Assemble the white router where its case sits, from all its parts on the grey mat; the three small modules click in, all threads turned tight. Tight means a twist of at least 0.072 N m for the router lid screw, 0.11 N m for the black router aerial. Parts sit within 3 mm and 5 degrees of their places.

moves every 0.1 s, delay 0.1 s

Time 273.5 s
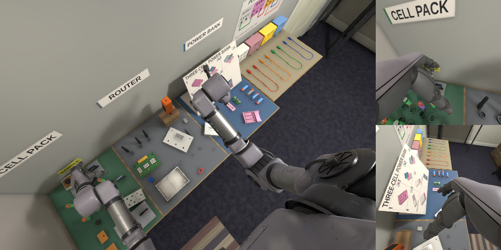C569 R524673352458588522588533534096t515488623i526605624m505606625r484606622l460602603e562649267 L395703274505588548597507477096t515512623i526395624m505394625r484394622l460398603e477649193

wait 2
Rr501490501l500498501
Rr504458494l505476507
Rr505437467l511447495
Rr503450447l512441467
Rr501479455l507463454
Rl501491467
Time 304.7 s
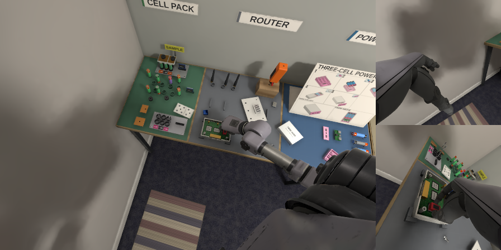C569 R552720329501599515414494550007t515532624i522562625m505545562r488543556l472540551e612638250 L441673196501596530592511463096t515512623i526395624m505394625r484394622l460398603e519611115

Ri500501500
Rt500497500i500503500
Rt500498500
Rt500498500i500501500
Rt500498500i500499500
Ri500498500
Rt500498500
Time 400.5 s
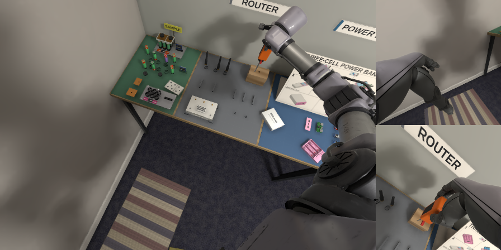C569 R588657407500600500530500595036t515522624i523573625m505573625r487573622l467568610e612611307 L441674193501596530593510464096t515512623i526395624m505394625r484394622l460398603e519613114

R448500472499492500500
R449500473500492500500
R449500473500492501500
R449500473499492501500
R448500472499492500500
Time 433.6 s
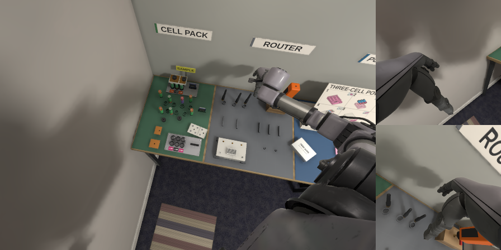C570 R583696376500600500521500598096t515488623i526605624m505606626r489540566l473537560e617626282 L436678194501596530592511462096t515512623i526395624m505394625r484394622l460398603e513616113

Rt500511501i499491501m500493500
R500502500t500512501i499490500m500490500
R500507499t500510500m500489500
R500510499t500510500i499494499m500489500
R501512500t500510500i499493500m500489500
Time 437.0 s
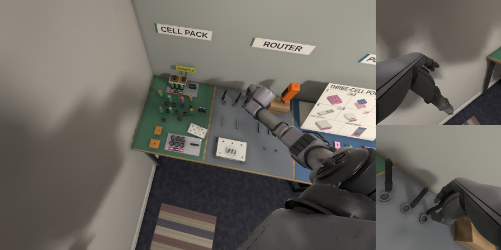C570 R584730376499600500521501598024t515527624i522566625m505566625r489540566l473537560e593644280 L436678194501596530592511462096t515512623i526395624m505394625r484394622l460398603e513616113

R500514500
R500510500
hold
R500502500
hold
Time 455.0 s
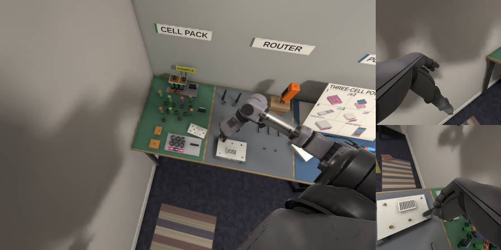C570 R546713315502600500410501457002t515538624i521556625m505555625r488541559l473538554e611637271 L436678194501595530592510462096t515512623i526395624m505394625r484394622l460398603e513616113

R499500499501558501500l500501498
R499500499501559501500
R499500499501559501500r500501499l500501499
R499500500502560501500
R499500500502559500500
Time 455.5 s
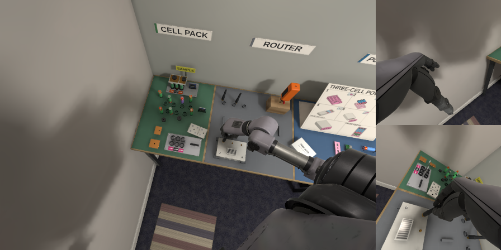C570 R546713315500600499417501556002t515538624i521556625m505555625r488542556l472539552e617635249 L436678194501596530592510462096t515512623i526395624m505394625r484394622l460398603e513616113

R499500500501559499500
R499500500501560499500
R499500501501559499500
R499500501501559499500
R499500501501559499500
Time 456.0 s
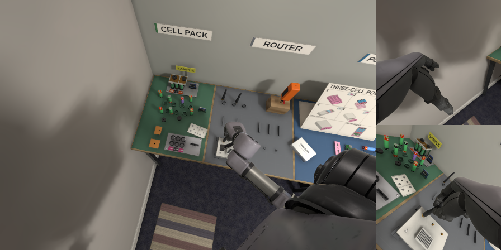C570 R546713315499600499506501600002t515538624i521556625m505555625r488543556l472540552e592647225 L436678194501596529592511462096t515512623i526395624m505394625r484394622l460398603e513616113

R499500501501559498500
R500500501500560498500
R500500501500560499500
R500500500500559499500
R500499500499554499500t501506498i500497499m500497499
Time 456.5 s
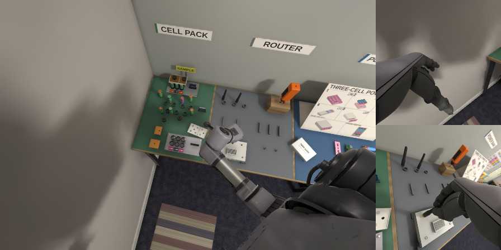C570 R546713316499600501589501546002t515538624i521556625m505555625r488543556l472540552e567655231 L436678194501596530592511462096t515512623i526395624m505394625r484394622l460398603e513616113

R500499500499541499500t500501500i500501500m500500501
Rt500499500m500501500
R500500499499496499500i500501500
R500500499499473499500t500499500i500501500m500501499
R500500499499455500500i500501500m500501500
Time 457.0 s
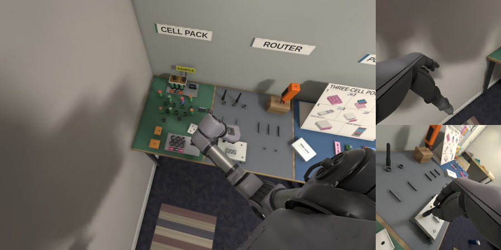C570 R546713316500600500599500511006t515536624i521557625m505557625r488543556l472540552e560657243 L436678194501596530592511462096t515512623i526395624m505394625r484394622l460398603e513616113

R500500499500445500500t500497500i500503500m500504500
R501500499501441500500i500503500
R500500499501441500500i500502500
R500499499500440500500i500501500r500498504l500499503
R500499500500440501500t500499500m500501500r500497506l501498505
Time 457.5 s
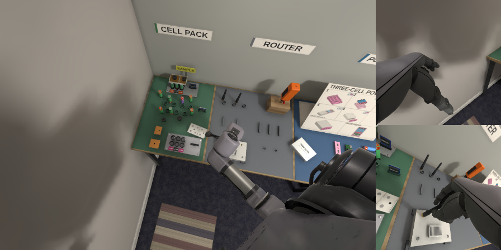C570 R545713315501600499548500588012t515534624i522561625m505561625r488542556l472540552e573653226 L436678194501596530592510462096t515512623i526395624m505394625r484394622l460398603e513616113

R501499500500440501500i500501500r500498507l501498506
R501499500501441501500r500500506
R501499500500441501500l500500503
R501499500500441501500r500500502
R501499500500440501500
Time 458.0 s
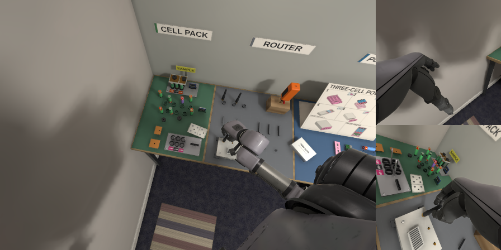C570 R546713315501600500448501585014t515533624i522561625m505561625r489540565l473537559e602644230 L436678194501596530592510462096t515512623i526395624m505394625r484394622l460398603e513616113

R500499500499441501500
R500499501499442501500
R500499501499440501500
R500499500499440501500
R499498500498441501500
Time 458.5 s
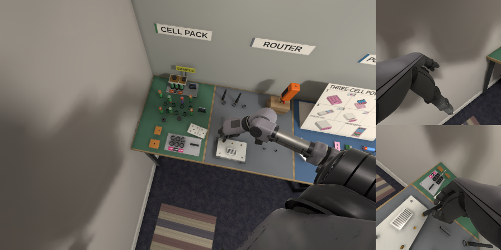C570 R546713315501600501400501498014t515533624i522562625m505561625r489540566l473538559e619632260 L436678194501595530592510462096t515512623i526395624m505394625r484394622l460398603e513616113

R499498501498441500500
R500499501499440500500
R499499501499440500500
R499499500498446500500t500503500i500497500m500497500
R499499500498459499500t500504500i500496500m500495500
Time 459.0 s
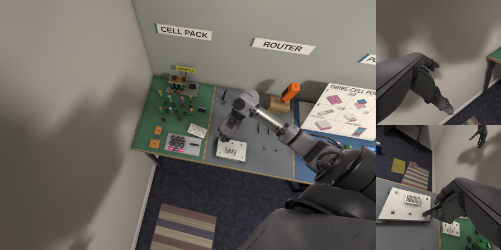C570 R546713315499600501450501414014t515533624i522561625m505561625r489540566l473538559e602642274 L436678194501596530592511462096t515512623i526395624m505394625r484394622l460398603e513616113

R500499500499474499500t500504500i500495500m500495500
Rt500504500i500495500m500495500
R500500500500497499500t500499500i500495500m500495500
R501500500i500500499m500495500
R500500500t501505499i500498499m500499499
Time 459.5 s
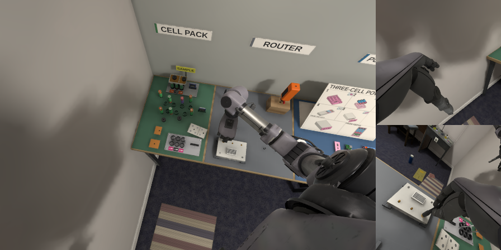C570 R546713315500600500479500402005t514535625i521556626m505554626r489540566l473538559e589648274 L436678194501596530592511462096t515512623i526395624m505394625r484394622l460398603e513616113

Rt502512497i500497499m500499499r500500498l500500498
Ri500495499r500500497
Rt501509497m500497498r500500497l500500497
R500500500500501500500t501509497i499493498m500496498r500500497
R500500500500510500500r500500497l500500498
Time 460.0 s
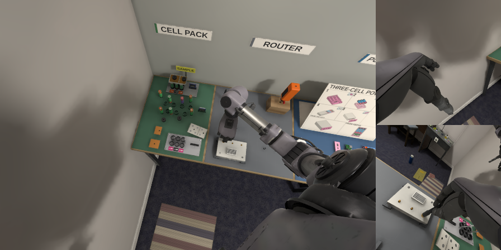C570 R546713315500600500479500402003t515538624i521556626m505554625r489540563l473538557e589648274 L436678194501596530592511462096t515512623i526395624m505394625r484394622l460398603e513616113

R501500500500522500500t501510497r500500497l500500498
R501500500500538500500r500501497l500500498
R501501499500551500500t502512496i499493497m500495498r500501497l500501498
R500500499500558500500t503513496l500501498
R500500499501559501500r500501498l500501498
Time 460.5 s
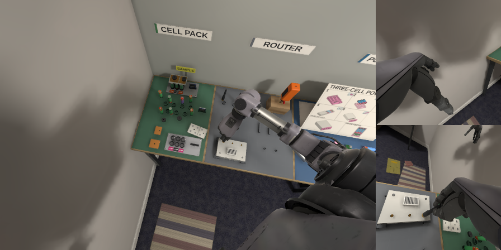C570 R546713315501600500428501430002t514537624i521555625m505554625r488541558l473538553e603641274 L436678194501595530592510462096t515512623i526395624m505394625r484394622l460398603e513616113

R500501499501560501500l500501498
R500501499501559501500
R499500499501560501500i499492497r500501499l500501499
R499500498501559501500
R499500499501558501500
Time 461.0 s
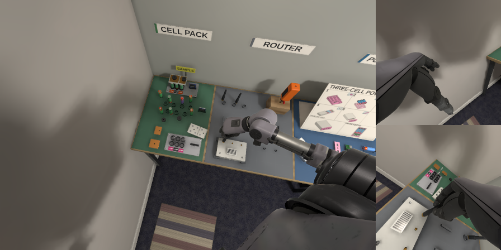C570 R546713315501600499404501527002t514538624i521556625m505554625r488542556l472540551e620632258 L436678194501596530592510462096t515512623i526395624m505394625r484394622l460398603e513616113

R499500500502560500500
R499500500502559500500
R498500500502559500500
R498500500501560499500
R499501501501559499500
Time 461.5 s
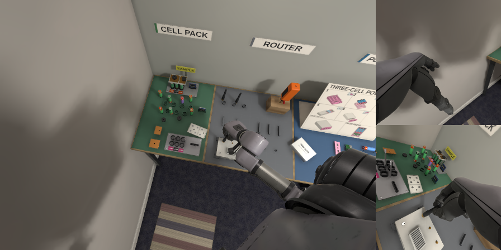C570 R546713315499600499475501597002t514538624i521556625m505554625r488543556l472540551e601644229 L436678194501596529592511462096t515512623i526395624m505394625r484394622l460398603e513616113

R499501501501559499500
R500500501501560499500
R499500500500559499500
R500500501500559499500
R500500501500559499500
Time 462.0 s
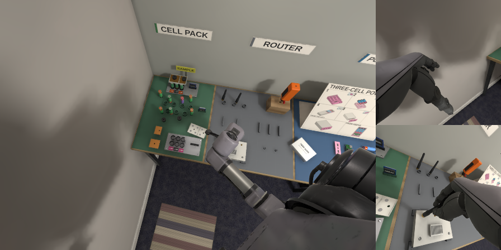C570 R546713315499600500570501571002t514538624i521556625m505553625r488543556l472540551e572654226 L436678194501596530592511462096t515512623i526395624m505394625r484394622l460398603e513616113

R500500501499558499500t502510497i499494498m500497498
R500500500499547499500t501503499i500498499m500499499
R500500500499531499500t500499500i500501500m500501500
R500500499499508499500
R500500500499485499500i500501500m500501500
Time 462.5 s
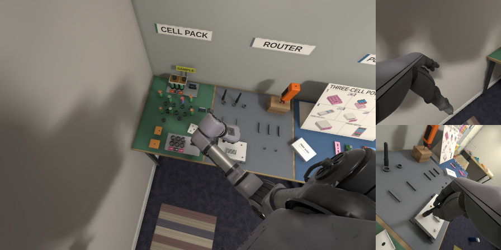C570 R546713316500600501600500501005t514536624i521557625m505555625r488543556l472540551e560657243 L436678194501596530592511462096t515512623i526395624m505394625r484394622l460398603e513616113

R500500499499463500500t500499500i500501500m500501500
R500500499500449500500t500497500i500503500m500503500
R500500499500443500500t500495500i500505500m500507500r500499503l500499502
R500500499501442500500t501497500r500499505l500498505
R500500500501441500500i500502500r500499506l501498505
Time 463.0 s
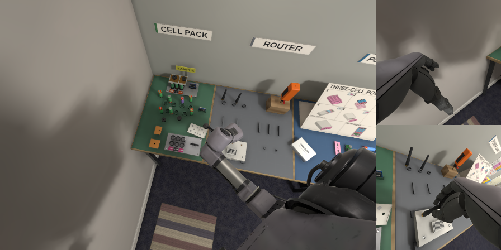C570 R545713315500600499572501569013t514533624i522561625m505560625r488542557l472539552e567655230 L436678194501596530592510462096t515512623i526395624m505394625r484394622l460398603e513616113

R501500499501441500500m500501500r500499506l500499505
R501499500500440501500i500499500r500499505l500500504
R501499500500440501500
R500499500500441501500r500499502
R500499500500441501500
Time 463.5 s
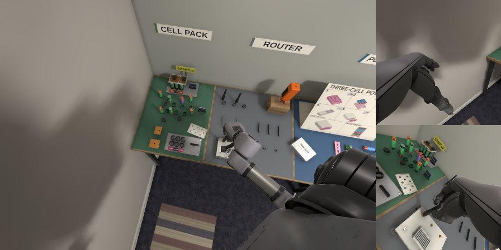C570 R546713315501600500477501597015t515532624i522562625m505562625r489540565l473538559e593647225 L436678194501595530592510462096t515512623i526395624m505394625r484394622l460398603e513616113

R501499500500440501500
R501499501499441501500
R500499500499441501500
R500499501499440501500
R500499501499440501500
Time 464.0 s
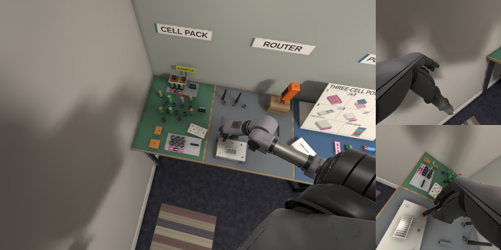C570 R546713315502600501405501530015t515532624i522561625m505562625r489540566l473538559e617635250 L436678194501595530592510462096t515512623i526395624m505394625r484394622l460398603e513616113

R500498501498440501500
R499498500498440501500
R499498500498441500500
R499499500498441500500
R499499501499443500500t500502500i500498500m500499500
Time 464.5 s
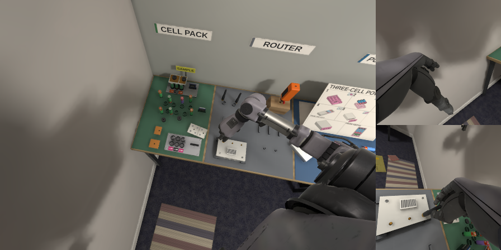C570 R546713315500600501426501433015t515532624i522561625m505562625r489540566l473538559e610637272 L436678194501596530592511462096t515512623i526395624m505394625r484394622l460398603e513616113

R499499501499453499500t500505500i499494500m500495500
R499499500499466499500t500505500
R500499500499482499500t500505500i499494500m500495500
R501499500499493499500t500500499i500498500m500495500
Rt500500499i500499499m500495500
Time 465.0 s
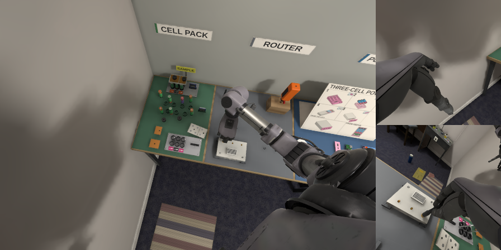C570 R546713315499600500479500402006t515536625i521556626m505556625r489540566l473538559e589648274 L436678194501596530592511462096t515512623i526395624m505394625r484394622l460398603e513616113

Rm500495500
R500500500500502499500t501507499i500495499m500500499
R500500500500511500500t501513497i499492498m500499498r500500497l500500498
R500500500500522500500i499493498
R501500500500538500500m500497498r500500497l500500497
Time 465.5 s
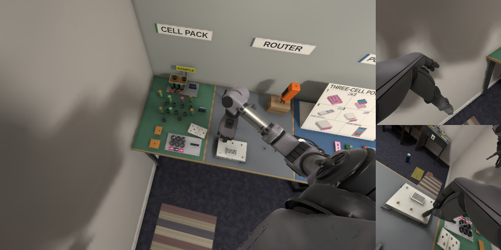C570 R546713315500600500470500405003t514537624i521555626m505554625r489540564l473538558e590648274 L436678194501596530592511462096t515512623i526395624m505394625r484394622l460398603e513616113

R500500499500551500500t502511496i499493497m500495497r500500497
R501500499501558500500t503512496i499492497r500500497l500500498
R500500499501559501500t504513496m500495498r500500497l500500498
R499500499501560501500r500501497l500500498
R500500499501560501500r500501497l500501498
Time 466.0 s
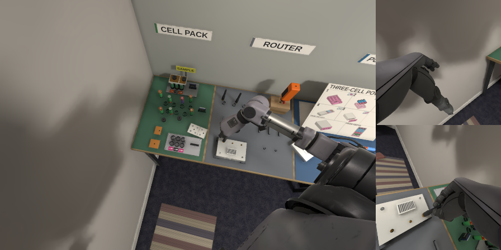C570 R546713315502600500406502465002t514537624i521555626m505554625r489540560l473538555e613635270 L436678194501595530592510462096t515512623i526395624m505394625r484394622l460398603e513616113

R499500499501560501500l500501498
R499500499501560502500
R499500500502559501500i499491497r500501499l500501498
R499500500502559500500
R498500500501560500500
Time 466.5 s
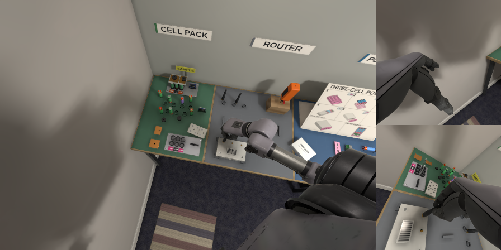C570 R546713315500600499423501564002t514537624i521555626m505554625r488541557l472539552e616636245 L436678194501596530592511462096t515512623i526395624m505394625r484394622l460398603e513616113

R499500500501559500500r500502499l500501499
R499500500501560499500
R499500500501560499500
R499500501501560499500
R500500501501560499500
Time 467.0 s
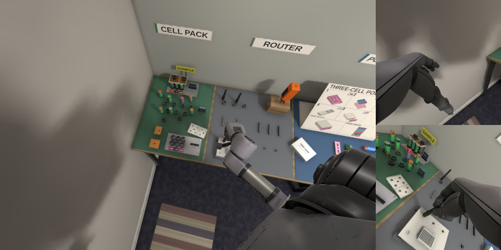C570 R546713315499600499516501599002t514537624i521554626m505554625r488543556l472541550e589648224 L436678194501596529592511462096t515512623i526395624m505394625r484394622l460398603e513616113

R499500501500559499500
R500500500500560498500
R500500500500559498500
R500500500500557499500t502510497i499493498m500497499
R500500500499546499500t501503499i500498499m500499499
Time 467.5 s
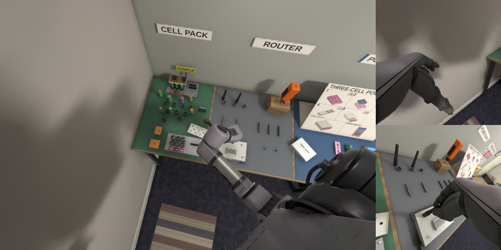C570 R546713315499600501593500537002t514537624i521554626m505554625r488543556l472541550e565656233 L436678194501596530592511462096t515512623i526395624m505394625r484394622l460398603e513616113

R500500500499532499500t501500500i500501500m500500499
R500500500499509499500t501500500m500500499
R500500499499486500500t502500500i500502500
R500500498499465500500t502499500i500502500m500501500
R500500499500453500500t501497500i500504500m500502500
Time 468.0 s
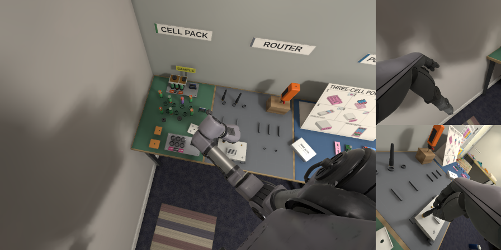C570 R546713315500600500599500516006t514535625i521555626m505556625r488543556l472541550e560657242 L436678194501596530592511462096t515512623i526395624m505394625r484394622l460398603e513616113

R500500499500446500500t501494500i501510500m500507500r500499503l500499502
R500500499500444500500t500493499i501510499m500509500r500499505l501498505
R500500499501444500500t500496500i501506500m500506501r500499505l501498506
R500499500501444501500m500502500r500499505l500498505
R501499500500443501500i500499500r500499504l500499504
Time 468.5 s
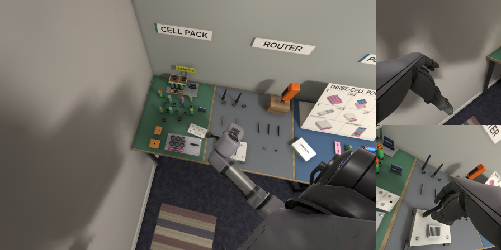C570 R545713315501600499545500589022t514528624i522566625m505565625r488542561l473538556e574653225 L436678194501596530592510462096t515512623i526395624m505394625r484394622l460398603e513616113

R501499500501446501500t501500500i500499500r500498504
R500499500501456501500
R500501499501468501500r500499502l500500501
R499507500500479501500
R500517500500485500500
